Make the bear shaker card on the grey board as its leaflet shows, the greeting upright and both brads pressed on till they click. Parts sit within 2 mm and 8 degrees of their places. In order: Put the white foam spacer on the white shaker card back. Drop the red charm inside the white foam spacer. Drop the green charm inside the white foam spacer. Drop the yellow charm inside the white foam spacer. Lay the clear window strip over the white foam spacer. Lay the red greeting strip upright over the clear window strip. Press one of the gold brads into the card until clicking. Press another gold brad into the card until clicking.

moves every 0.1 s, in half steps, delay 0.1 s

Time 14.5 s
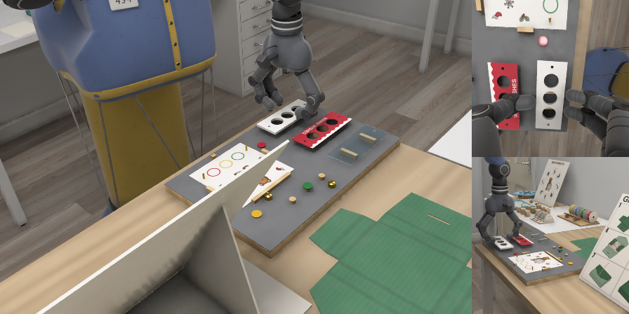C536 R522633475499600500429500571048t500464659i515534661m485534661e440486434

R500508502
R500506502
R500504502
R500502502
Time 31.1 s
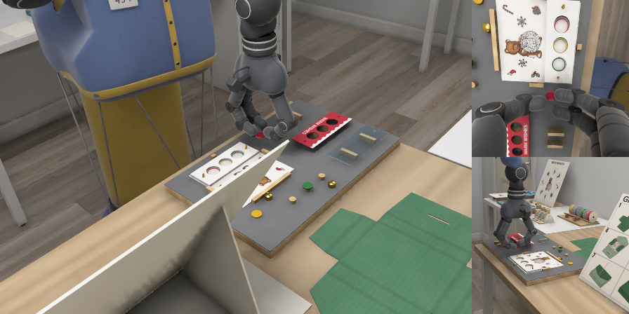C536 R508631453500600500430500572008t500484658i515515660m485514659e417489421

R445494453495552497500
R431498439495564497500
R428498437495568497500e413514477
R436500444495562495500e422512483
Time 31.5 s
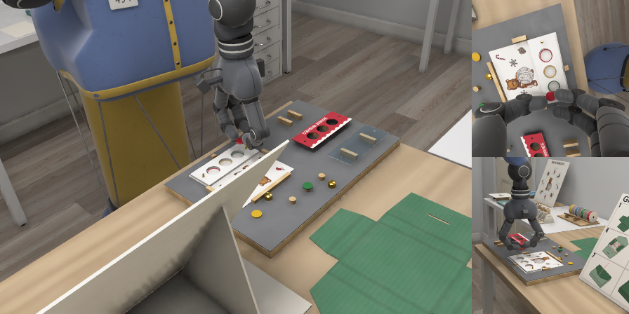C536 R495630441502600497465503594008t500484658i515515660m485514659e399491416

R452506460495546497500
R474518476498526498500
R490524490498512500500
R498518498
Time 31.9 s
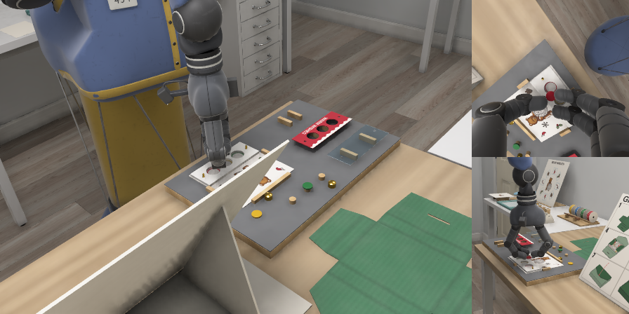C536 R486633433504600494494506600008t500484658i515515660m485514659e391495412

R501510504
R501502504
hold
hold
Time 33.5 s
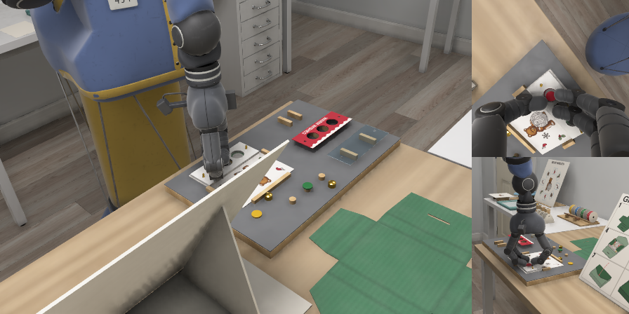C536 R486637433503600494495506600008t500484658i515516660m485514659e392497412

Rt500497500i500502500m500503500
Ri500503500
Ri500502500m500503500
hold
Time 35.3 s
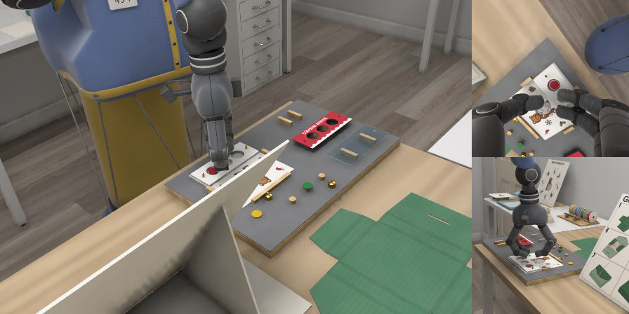C536 R492630431503600496492505600019t500478659i515520660m485520660e395493414

R593496464505484503500e578510505
R601496460505484503500e587510509
R601496460505484503500e589516509
R593498462504486501500e581518508
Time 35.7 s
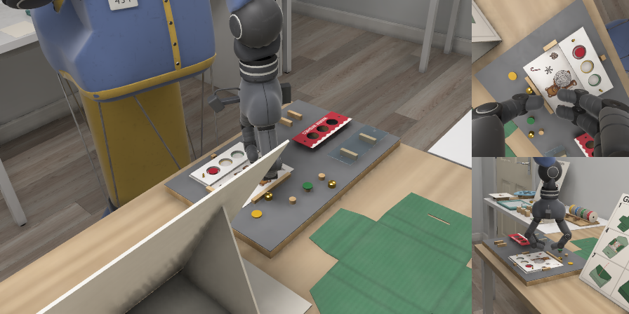C536 R513630422499600501480499598019t500478659i515520660m485520660e414496416

R579500466504488499500e571518510
R555510478502490500500
R533518490
R513518496500498498500
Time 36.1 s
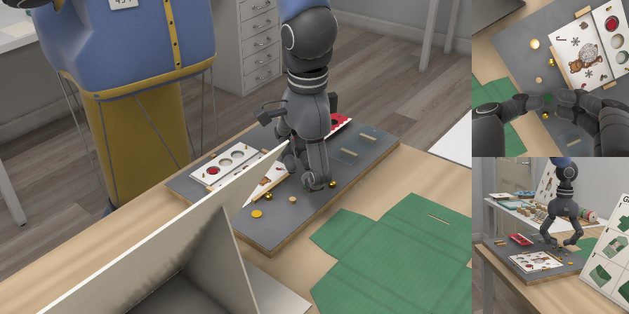C536 R526632417498600503473496596019t500478659i515520660m485520660e426499418

R502514500
R498508502
R501502504
hold
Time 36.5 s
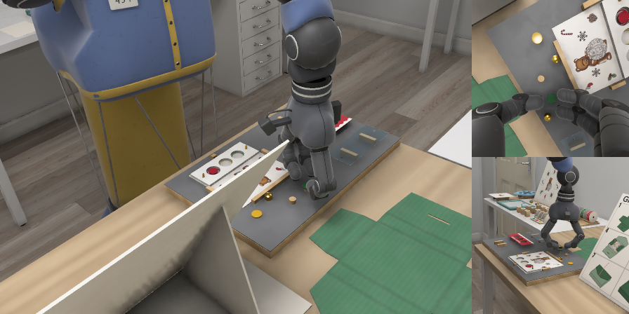C536 R526635416499600504473496596019t500478659i515520660m485520660e426501417

hold
hold
R500500502
R502502502
R502508502
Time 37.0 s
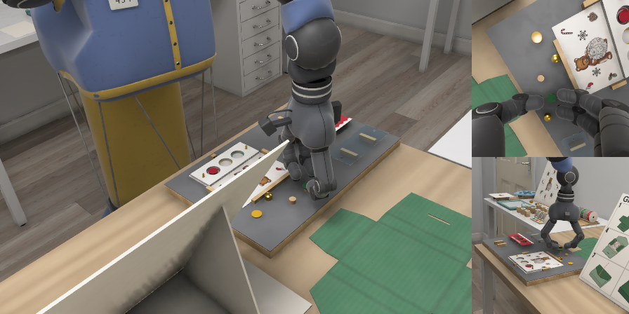C536 R526635416499600504473496596019t500478659i515520660m485520660e427501417

R500512502
R500512502
R500508502
R500506502
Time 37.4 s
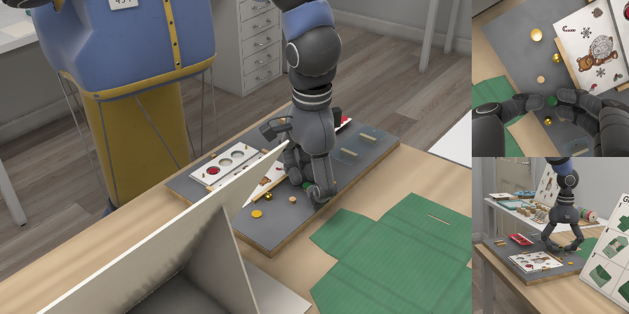C536 R527638416499600503473496596019t500478659i515520660m485520660e427503416

hold
hold
Rt500505500i500496500m500496500
R501498504t500506500i500495500m500495500
Rt500506500i500495500m500495500
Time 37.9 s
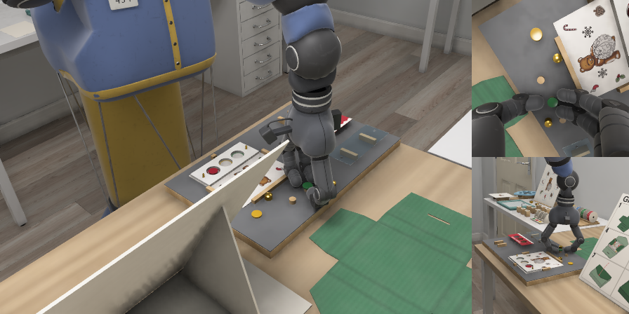C536 R526638416499600503473496596015t500481659i515518660m485518660e427503416

Rt500504500i500495500m500495500
Rt500503500i500495500m500495500
Rt500499500i500499500m500499500
Rt500500498i500499499m500499499
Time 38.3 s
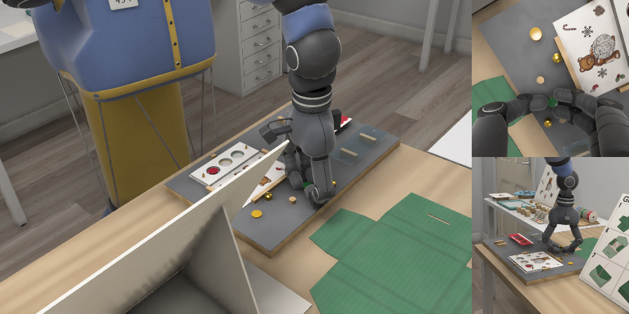C536 R526638416499600503473496596007t500484660i515513661m485514661e427503416

Rt500501498
Rt500503498i500498499m500498499
hold
hold
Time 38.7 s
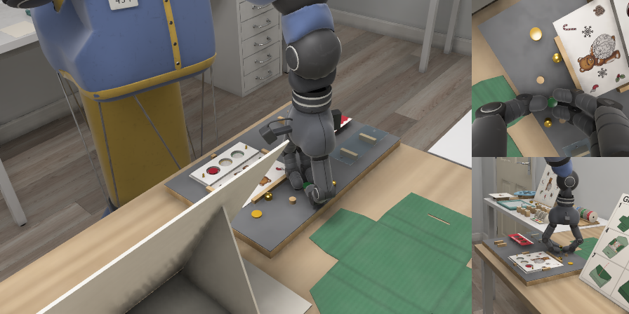C536 R526639416499600504473496596006t500484658i515513660m485514660e427503416

hold
R500492502
R500484502
R500470502
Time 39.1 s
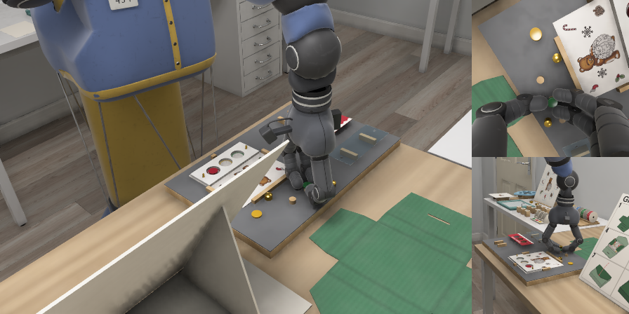C536 R526638416499600504473496596006t500485658i515513660m485514660e427502416

R499460504500498500500
R488464514500492500500e490474510
R474474527500482500500e483474509
R453486547498468500500e470476505
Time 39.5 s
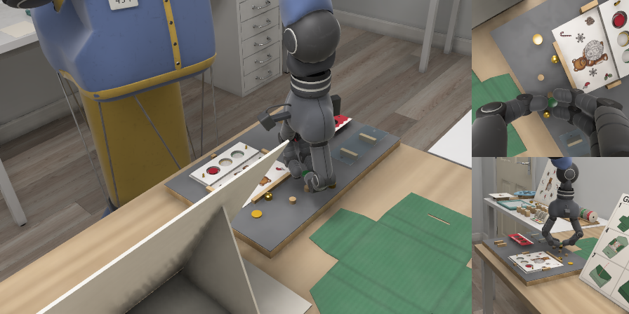C536 R525631418499600504468496595006t500485658i515513660m485514660e423497418

R434494564500456500500e458472505
R424498578500446500500
R417498581500442502500
R424498576500446502500
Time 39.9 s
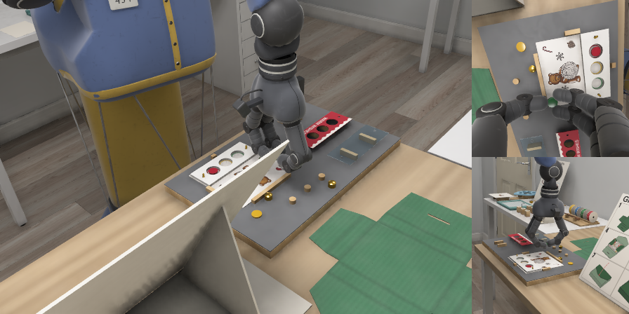C536 R507630434498600502433498575006t500485658i515513660m485514660e413489420

R434502566502454502500t500501500e466478506
R455512546502468502500
R474520527500482502500
R490522512
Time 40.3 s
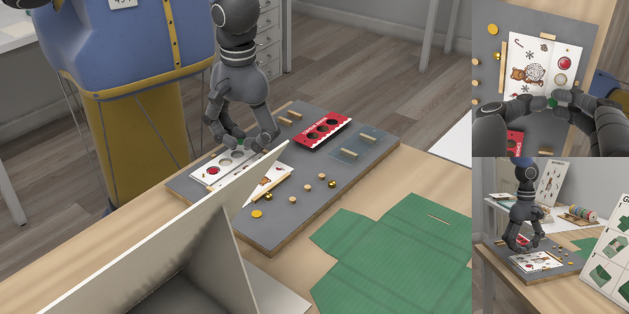C536 R497632444498600501417497556006t500484659i515513660m485514660e409486421

R497516507502498502500
R501508504
hold
hold
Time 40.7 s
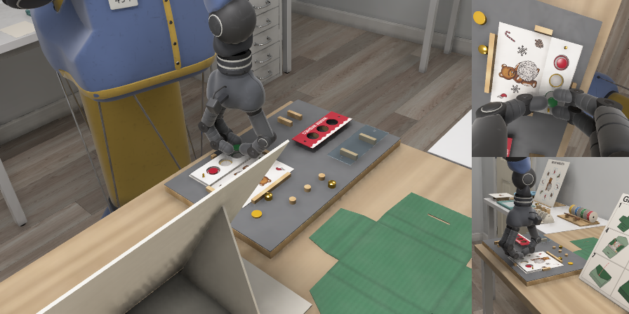C536 R496635444497600502416496554006t500484659i515513660m485513660e410488420

hold
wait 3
R500500502
R500504502
R500504502
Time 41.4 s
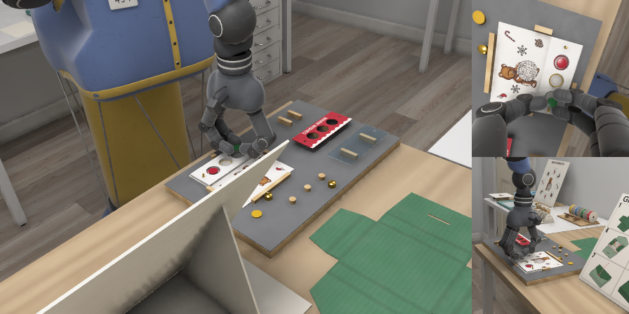C536 R496636444497600502416496555006t500484659i515513660m485513660e410489419

R500504502
hold
R500500502
Rt500501500i500499500m500499500
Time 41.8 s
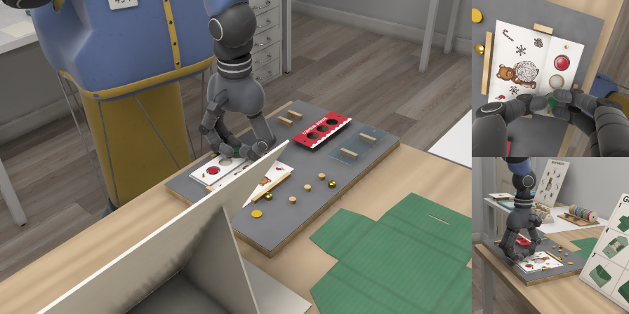C536 R496637444497600502416496555006t500484659i515513660m485513660e410489419

Rt500499500i500501500m500501500
Rt500498500i500502500m500502500
Rt500496500i500504500m500504500
Rt500495500i500505500m500505500
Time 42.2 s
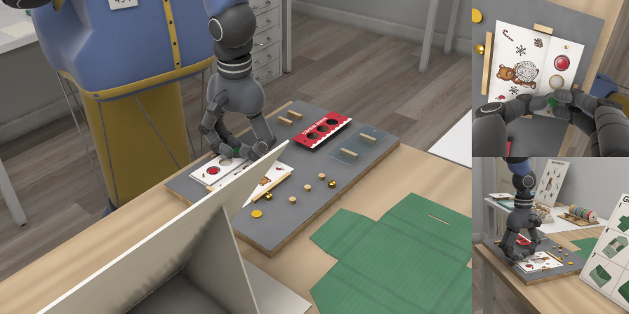C536 R496637444497600502416496555010t500482659i515515660m485516660e410489419

Rt500495500i500505500m500505500
Rm500503500
Rt500498500
hold
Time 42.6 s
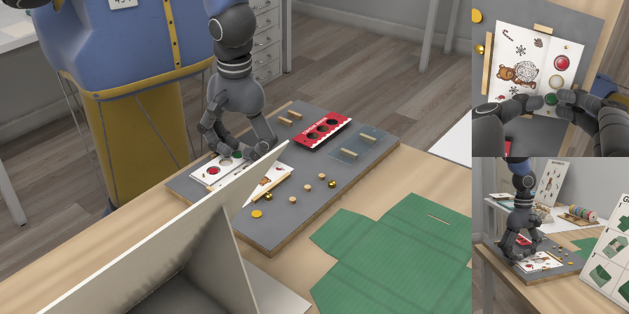C536 R496637444497600502416496555020t500477658i515520660m485520660e410489419

hold
Rt500501500
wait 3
R500490502t500501499i500499499m500499499
R502482502t500503499i500497499m500497499
R502470500498504500500t500501500i500499500m500499500
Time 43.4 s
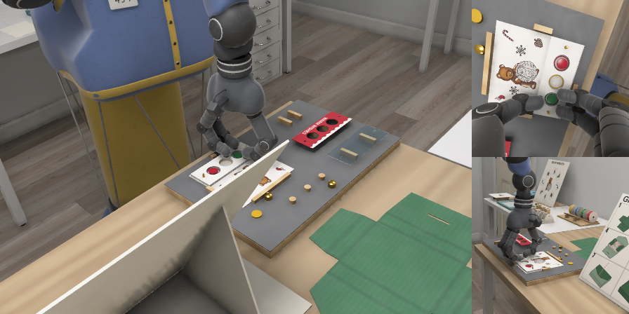C536 R496635444497600502416496555017t500479658i515519660m485519660e409488419

R501464496498512500500t500502499i500498499m500498499
R504474485500526500500t500500501i500500501m500500501e484494501
R505488471500544500500
R509496458498564500500
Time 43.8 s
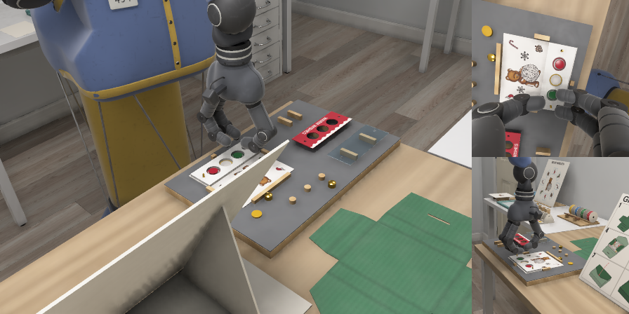C536 R497630441497600502425497566015t500480658i515518660m485518660e406487420

R512498449498576500500e488526480
R511498445498582500500e489526482
R511496443496586501500e488530480
R510496441496586501500e490534477
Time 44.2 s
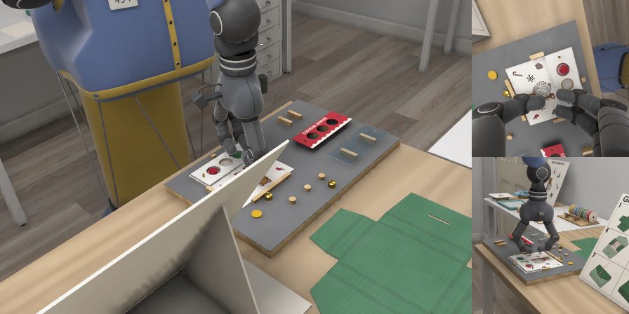C536 R499630430498600502474497597016t500480659i515518661m485518661e403492416

R512498441498586500500e492532479
R512498443498586498500e492532479
R511498443496586501500e492534479
R511496443498586500500e495532481
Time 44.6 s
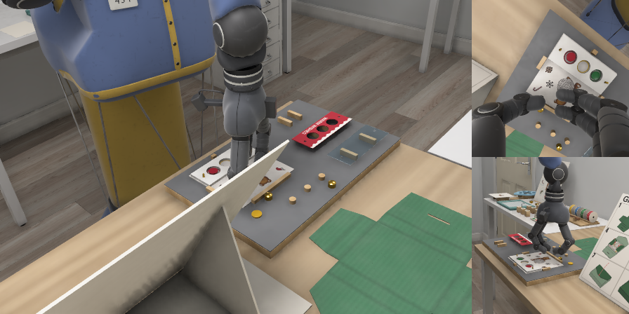C536 R501630416499600502539499592016t500480659i515518661m485518661e402499411

R511498445498584500500e497532482
R510498450498576498500e497530484
R509500456498566498500
R507504468498546500500
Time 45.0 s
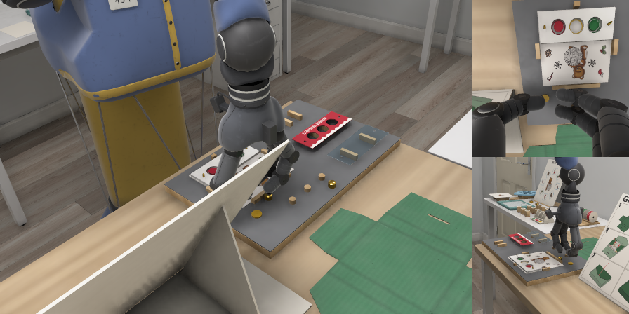C536 R504630403500600501588499548016t500480659i515518661m485518661e401505408

R503512483498528500500
R503522495498514500500
R500526500
R500520502
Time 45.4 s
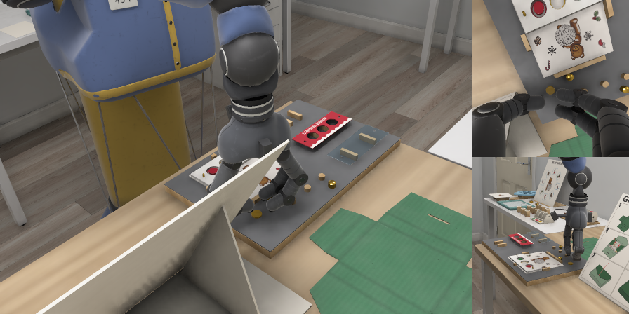C536 R504634400500600500593500536016t500480659i515518661m485518661e402509406

R501512504
R501504504
hold
hold
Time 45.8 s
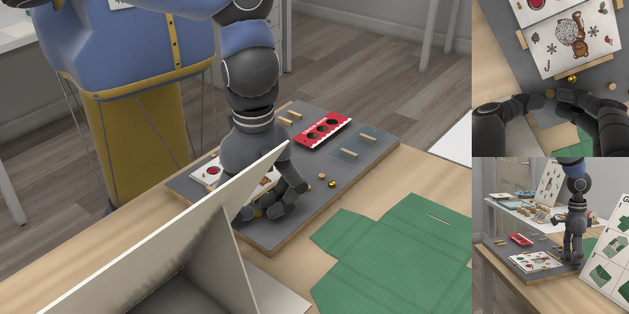C536 R504637400500600500593500536016t500480659i515518661m485518661e402511406

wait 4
R501500504
hold
R501502504
R500504502
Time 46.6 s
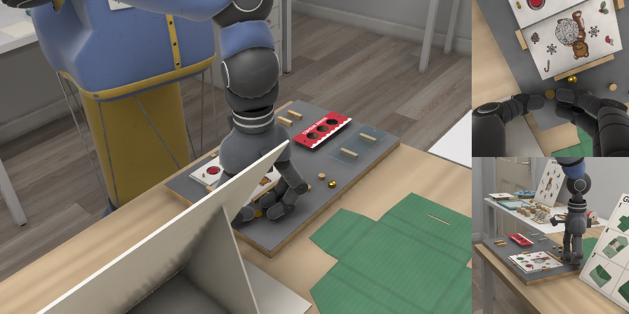C536 R504638401500600500593500536016t500480659i515518661m485518661e402511406

R500506502
R500504502
R498502502
Re500500500
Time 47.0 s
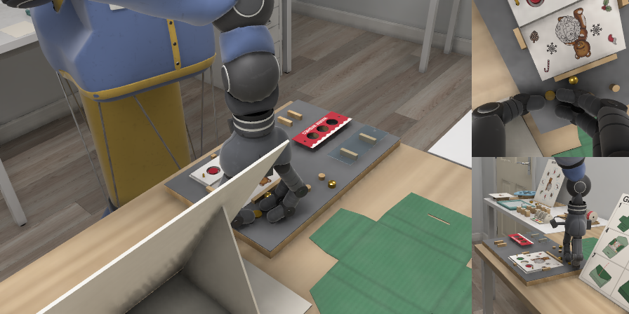C536 R504639401500600500593500536016t500480659i515518660m485518660e402512405

Ri500499500m500499500
R501500504500500500500t500502499i500497499m500497499
Rt500503498
R500500502m500497499
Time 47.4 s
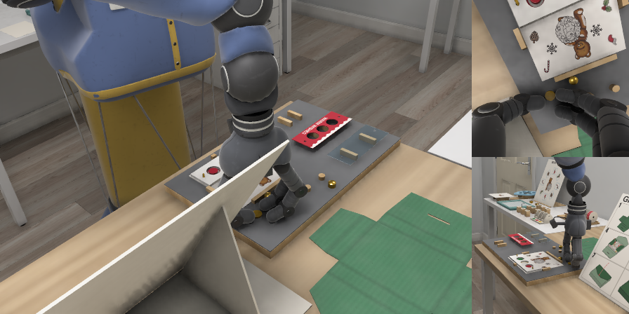C536 R504639401500600500593500536012t500482658i515516660m485517660e402511405

Rt500502499i500498499
R500496502
Rt500501500
Rt500502500
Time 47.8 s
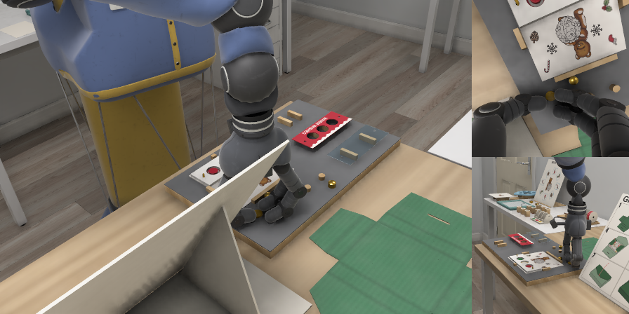C536 R504639401500600500593500536010t500483657i515516659m485515659e402511405

Ri500498500m500499500
hold
Rm500499500
R500494502i500497499m500499500
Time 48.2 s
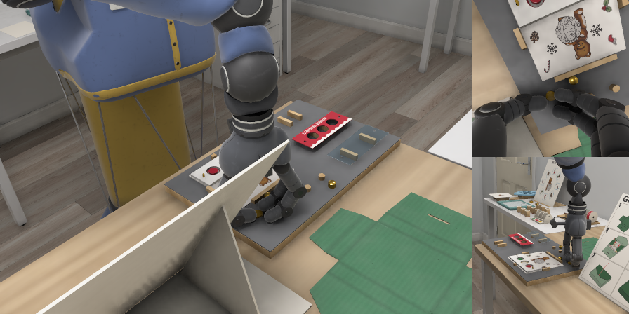C536 R504639401500600500593500536009t500483658i515516660m485514659e402511405

R500490502
R500478502
R501464504t500502499
R499458506500496500500
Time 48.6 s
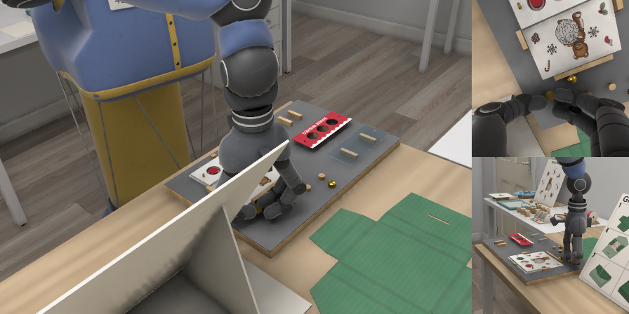C536 R504635401500600500593500536009t500483658i515515660m485514659e401509406

R498464511500490500500
R495474519500474500500e493478509
R492488534498452498500e492478510
R488496549498432498500e490478510
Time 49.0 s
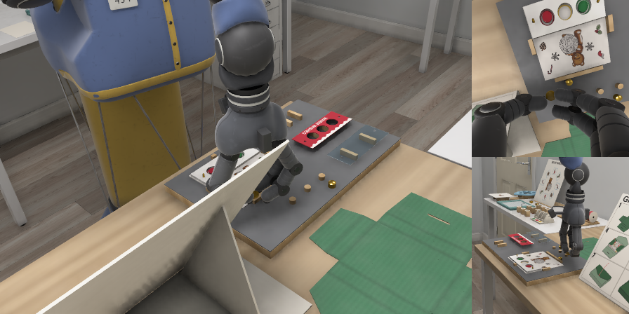C536 R503630405501600500584499555008t500483658i515515660m485514659e399504408

R484498558498418498500e488476510
R481498564498410498500e486474513
R481496564498408498500e486474513
R481498564496408499500e488476512
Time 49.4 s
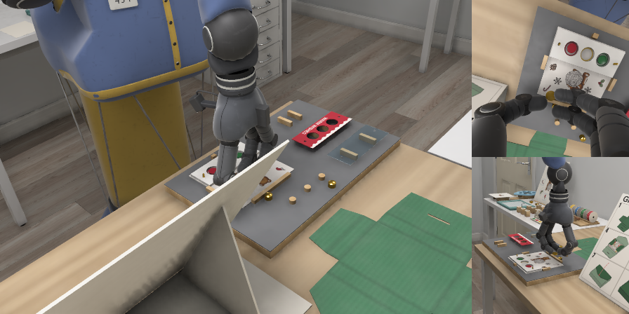C536 R499630418503600499532500595008t500483658i515515660m485514659e397497412

R483496564496408499500e490476512
R481498566496408499500e492476514
R481498564496406499500e493476515
R482498560496412499500e494480513
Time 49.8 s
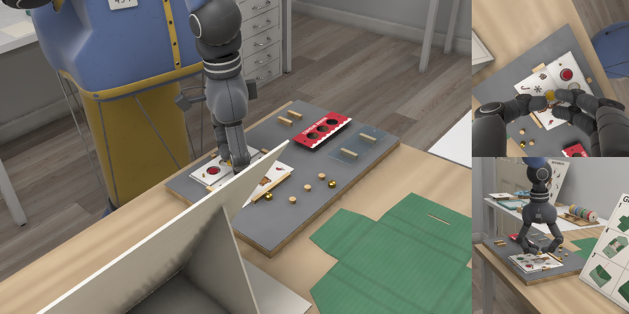C536 R494630431505600498463504593008t500483658i515515660m485514659e395491415

R485498553496424499500
R489506541496442501500
R492518526498464500500
R496522513500484500500
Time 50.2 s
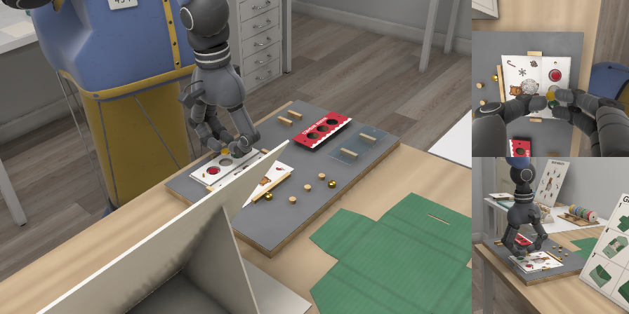C536 R492631440507600498427506568008t500483658i515515660m485514659e396489417

R499520506
R501512504
R500504502500500500500
R500498502
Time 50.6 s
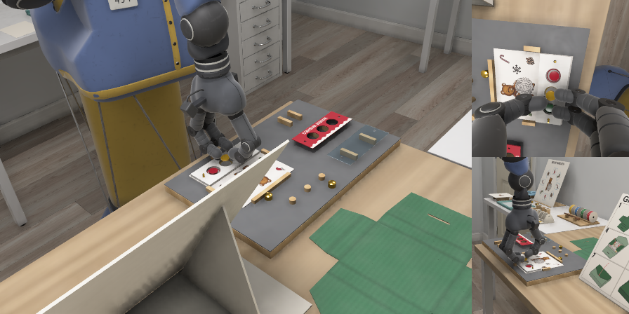C536 R491635440507600498425506566008t500483658i515515660m485514659e397491415

hold
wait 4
R500502502
R501504504
R501506504
